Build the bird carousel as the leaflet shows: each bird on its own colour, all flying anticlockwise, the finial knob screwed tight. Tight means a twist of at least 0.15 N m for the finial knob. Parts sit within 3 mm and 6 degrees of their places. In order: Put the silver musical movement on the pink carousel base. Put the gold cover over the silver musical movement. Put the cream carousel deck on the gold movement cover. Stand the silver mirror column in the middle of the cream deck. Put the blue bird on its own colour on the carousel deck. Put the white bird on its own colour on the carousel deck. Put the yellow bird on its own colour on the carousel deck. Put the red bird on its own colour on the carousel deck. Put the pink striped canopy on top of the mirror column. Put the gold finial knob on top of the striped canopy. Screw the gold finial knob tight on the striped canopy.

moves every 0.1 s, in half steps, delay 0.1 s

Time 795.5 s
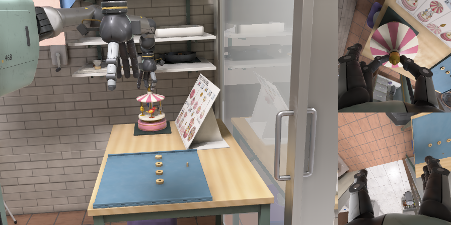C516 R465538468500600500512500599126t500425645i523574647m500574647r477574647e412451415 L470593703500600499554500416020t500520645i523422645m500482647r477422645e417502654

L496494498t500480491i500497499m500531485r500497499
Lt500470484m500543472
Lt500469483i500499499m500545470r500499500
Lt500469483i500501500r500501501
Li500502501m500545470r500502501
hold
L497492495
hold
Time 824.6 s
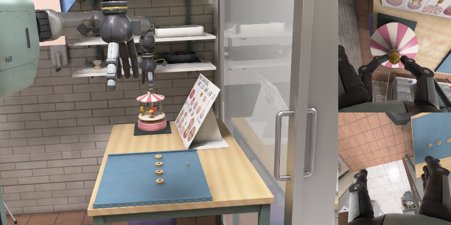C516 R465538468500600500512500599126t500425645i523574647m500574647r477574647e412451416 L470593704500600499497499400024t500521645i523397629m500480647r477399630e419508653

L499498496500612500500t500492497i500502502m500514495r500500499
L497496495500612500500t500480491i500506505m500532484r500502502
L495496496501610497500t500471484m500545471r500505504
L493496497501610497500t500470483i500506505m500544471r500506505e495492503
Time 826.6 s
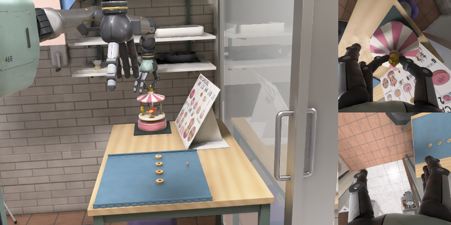C516 R465538468500600500512500599126t500425645i523574647m500574647r477574647e412451415 L470593704500600500587500549018t500518644i523421644m500482646r477422645e417504654

L495496496500610500500
L498494497499610498500
L495494496502610499500e505504497
Re505500504 L495494496502612499500
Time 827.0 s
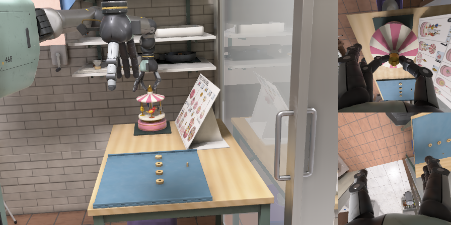C516 R465537468500600500512500599126t500425645i523574647m500574647r477574647e412450415 L470593704500600500591500459018t500518644i523422645m500482646r477422645e418504654

L493496497500606500500e507496495
L497494495500576500500
L497494495500542500500
L495494496500520500500t500473486i500501501m500543473r500501500
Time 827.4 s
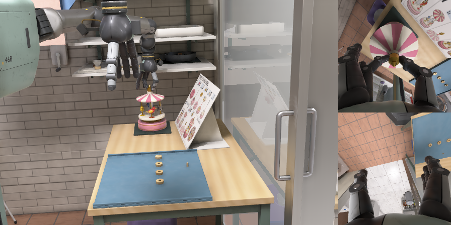C516 R465538468500600500512500599126t500425645i523574647m500574647r477574647e412451415 L470594703500600499562500421017t500518644i523422645m500482646r477422645e417503654

Lt500479491i500503501m500536481r500503501
L495494496t500485494i500505502m500528487r500505502
Lt500488496i500503501m500523490r500502501
Li500499500r500499500
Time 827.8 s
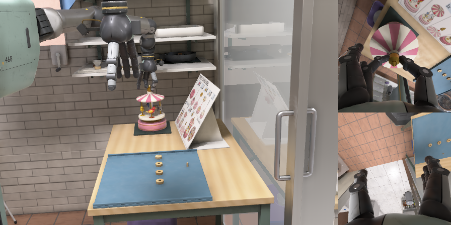C516 R465538468500600500512500599126t500425645i523574647m500574647r477574647e412451415 L470593703500600499560500420019t500519644i523425646m500482646r477425646e417503654

hold
L496496498500498500500t500493498i500499500m500512496r500499500
L496496498500496500500t500499500i500502500m500500501r500502500
L495496496500488500500t500500499m500499500
L495496496500476500500t500500499i500501500
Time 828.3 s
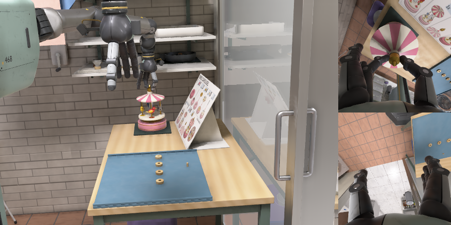C516 R465538468500600500512500599126t500425645i523574647m500574647r477574647e412451415 L470593704500600499562500421021t500520645i523425646m500481647r477425646e418503654

L495498496500450500500t500501499m500500499
L498496497500418500500t500501500i500498499m500500499r500498500
L496496498500396500500t500504500m500497499
L497496495500390500500
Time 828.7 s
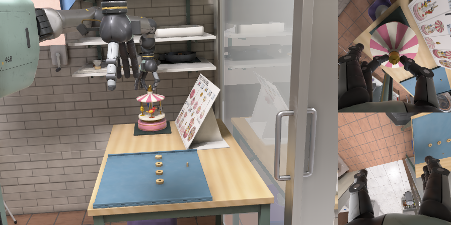C516 R465538468500600500512500599126t500425645i523574647m500574647r477574647e412451416 L470593704500600499590500457025t500521644i523425646m500479646r477425646e418505653

L495498496500388500500t500503500i500499500
L496498498500390500500i500490496m500499500r500489494
L498496497500390500500i500482491r500484492
L498496497500390500500i500486492m500500501r500483490
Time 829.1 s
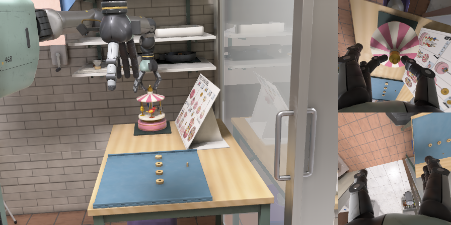C516 R465538468500600500512500599126t500425645i523574647m500574647r477574647e412451416 L470593704500600499592500539030t500524644i523419644m500477646r477419644e419507653

L495498496501392502500t500501501i500487491r500486491
L495498496500390500500i500489491r500491493
L497496495500390500500i500491493r500492493
L495496496500390500500i500494495r500495496e508500497
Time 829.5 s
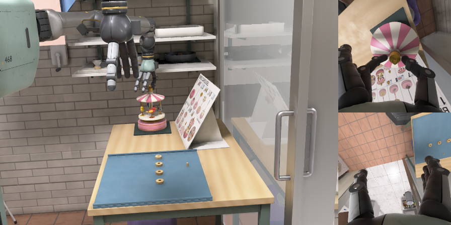C516 R465538468500600500512500599126t500425645i523574647m500574647r477574647e412451416 L470593704500600499523500597031t500525645i523401632m500476647r477402633e419508653

L498498497500388500500r500497498e509500496
L498498497500390500500i500498499e508498497
L497496495500404500500r500497497
L495494496500432500500
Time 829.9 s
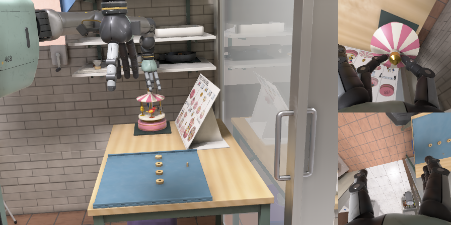C516 R465538468500600500512500599126t500425645i523574647m500574647r477574647e412451416 L470593704500600500454500589031t500525645i523397629m500476647r477400632e418508654

L493498497500460500500
L495498496500484500500
hold
hold
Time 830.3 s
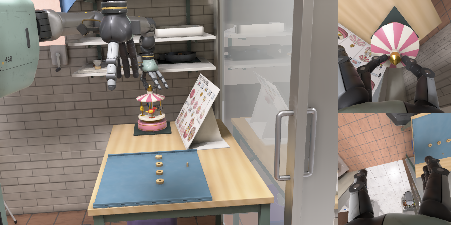C516 R465538468500600500512500599126t500425645i523574647m500574647r477574647e412451416 L470593704500600500432500574031t500525645i523397629m500476647r477398629e418508653

Lt500497500m500502500
L498496497t500494500m500506500
L498496497500502500500t500491500m500509500
L498498497500504500500t500489500m500511500
L498498497499504498500t500494498m500509497
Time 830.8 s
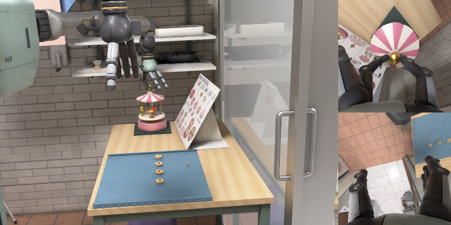C516 R465538468500600500512500599126t500425645i523574647m500574647r477574647e412451416 L470593704500600500434500575022t500521646i523397629m500481648r477398629e419508653

L497498495500504500500t500482491i500503503m500527486r500505504
L495498496500508500500t500472484i500506505m500542472r500506505
L496498498500514500500t500468482i500506505m500544470r500506505
L496496498502528499500t500467482i500506505m500545470r500506505
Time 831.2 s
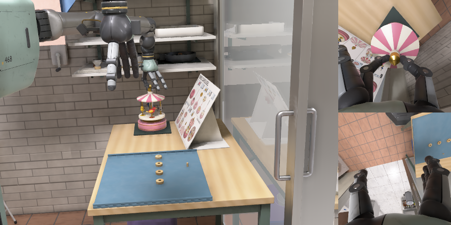C516 R465538468500600500512500599126t500425645i523574647m500574647r477574647e412451416 L470594704500600499439501579018t500519645i523402633m500483646r477403634e420508653

L497496495502540499500t500473487i500506505m500539477r500507505
L495496496500544500500t500479491i500506505m500532484r500507505
L497496495500546500500t500485494i500507505m500524489r500507504
L498496497500546500500r500507504
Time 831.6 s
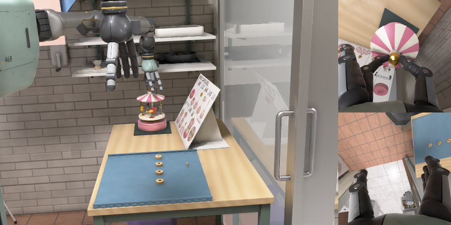C516 R465538468500600500512500599126t500425645i523574647m500574647r477574647e412451415 L470594704500600500467500594019t500519645i523409639m500482647r477411639e419508653

L498496497500546500500m500524489r500507504
L497496495500546500500r500507504
L495496496502546499500r500507504
L496496498501546497500
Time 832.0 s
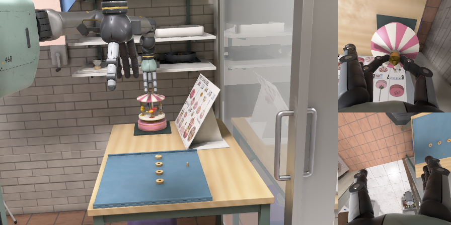C516 R465538468500600500512500599126t500425645i523574647m500574647r477574647e412451416 L470594704500600500501500600019t500520645i523411640m500482647r477419644e418507653

L498496497500546500500
L497496495500546500500
L498496494500546500500e503490498
L496498498502544499500
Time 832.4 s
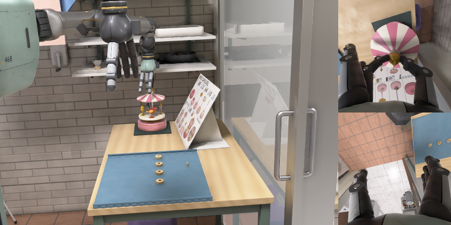C516 R465538468500600500512500599126t500425645i523574647m500574647r477574647e412451416 L470594704500600499540501592019t500519645i523411640m500482647r477422645e418506653

L498496497502544499500
L495498496500546500500
L498498497500546500500
L498496497500546500500
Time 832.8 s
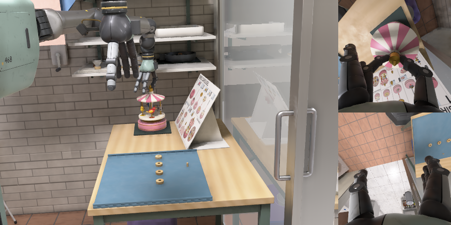C516 R465538468500600500512500599126t500425645i523574647m500574647r477574647e412451416 L470594704500600499565501576019t500519645i523411640m500482647r477422645e418505654

L498496497500546500500
L498498497502546499500
L495498496502546499500
L495496496499544498500t500483494m500526488
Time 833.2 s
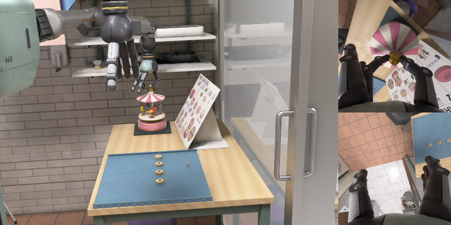C516 R465538468500600500512500599126t500425645i523574647m500574647r477574647e412451416 L470594704500600500587500549019t500519645i523411640m500482647r477422645e417505654

L498496497499546498500t500482493
L498498497500546500500t500479491m500531484
L497498495500546500500t500476489m500535481
L497496495502546499500t500473487m500539477
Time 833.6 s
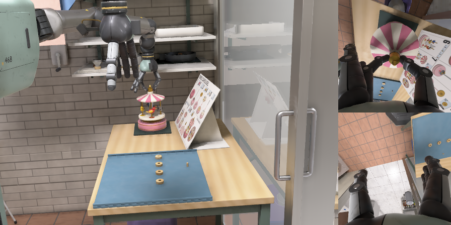C516 R465538468500600500512500599126t500425645i523574647m500574647r477574647e412451416 L470594704500600499599500512019t500519645i523411640m500483646r477422645e418504654

L498496497502544499500t500471485m500542473
L498496497500534500500t500468483m500545469
L497496495500522500500
L497496495500516500500
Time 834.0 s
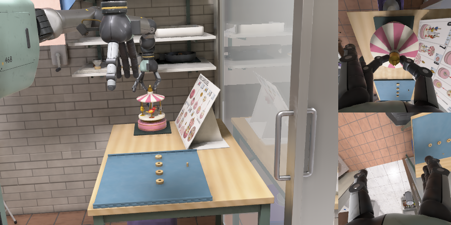C516 R465538468500600500512500599126t500425645i523574647m500574647r477574647e412451416 L470594704500600499600500491018t500518644i523411640m500483646r477422645e418504654

L495496496500516500500
L495496496500516500500e511508498
L495496496502516499500
L495496496502516499500
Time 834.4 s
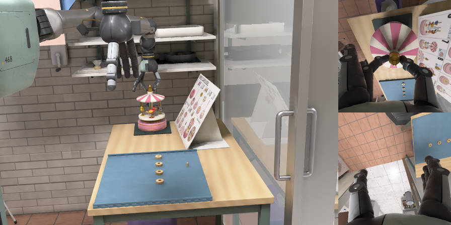C516 R465538468500600500512500599126t500425645i523574647m500574647r477574647e412451415 L470594704500600500598500480018t500518644i523411640m500483646r477422645e417504654

L495496496500498500500
hold
L498496497500496500500
hold
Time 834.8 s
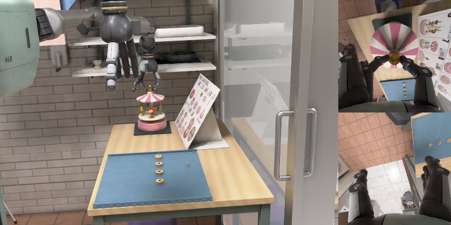C516 R465538468500600500512500599126t500425645i523574647m500574647r477574647e412451415 L470594704500600499598500481018t500518644i523411640m500483646r477422645e418504654

hold
L495496496500510500500
L495496496500520500500
L497496495500522500500
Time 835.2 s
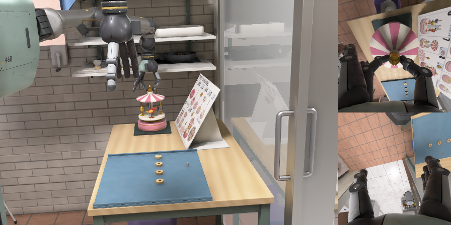C516 R465538468500600500512500599126t500425645i523574647m500574647r477574647e412451416 L470594704500600499597500475018t500518644i523411640m500483646r477422645e418504654

L497496495500524500500
L497496495500524500500
L495496496502524499500
L495496496502526499500
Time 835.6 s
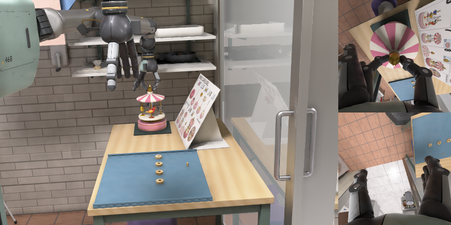C516 R465538468500600500512500599126t500425645i523574647m500574647r477574647e412451416 L470594704500600500591500459018t500518644i523411640m500483646r477422645e417504654

L495496496500524500500
L498496497500524500500
L498496497500524500500
hold
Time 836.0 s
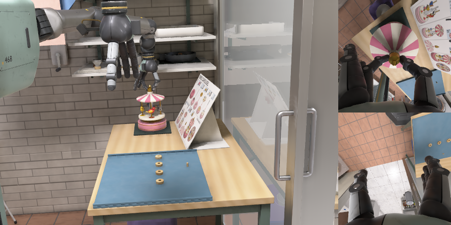C516 R465538468500600500512500599126t500425645i523574647m500574647r477574647e412451415 L470594704500600499583500444018t500518644i523411640m500483646r477422645e418504654

L495496496500506500500
R496498498
hold
Lt500476489m500537479
Lt500492497m500514495
Lt500501500m500500501
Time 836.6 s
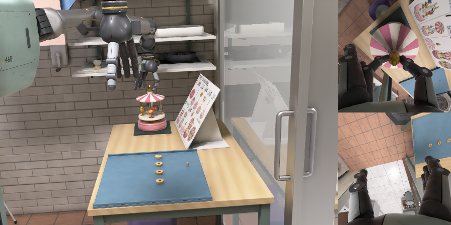C516 R465538468500600500512500599126t500425645i523574647m500574647r477574647e412451415 L470594704499600499582500442019t500518644i523411640m500482647r477422645e418504654

Lm500499500
Lt500501500
Lm500500499
Lt500502500m500499499
Lt500507500i500495497m500494499r500492496
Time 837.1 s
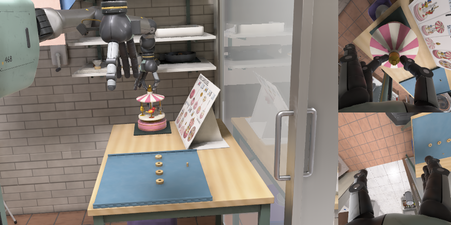C516 R465538468500600500512500599126t500425645i523574647m500574647r477574647e412451416 L470594704499600499581500442023t500521645i523411640m500479647r477422645e418504654

Lt500509500i500493495m500493499r500486492
Lt500506500i500491493m500495500r500483489
Lr500485489
Li500493494r500489491
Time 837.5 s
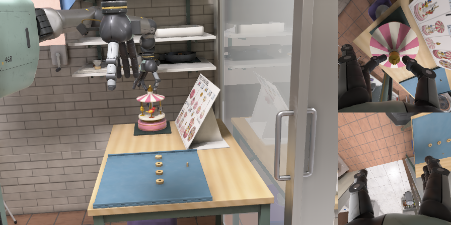C516 R465538468500600500512500599126t500425645i523574647m500574647r477574647e412451416 L470594704499600499581500442037t500528645i523405636m500474646r477407637e418504654

Li500493494r500493494
Li500493494m500501500r500496497
Li500496496
Li500497497r500499499
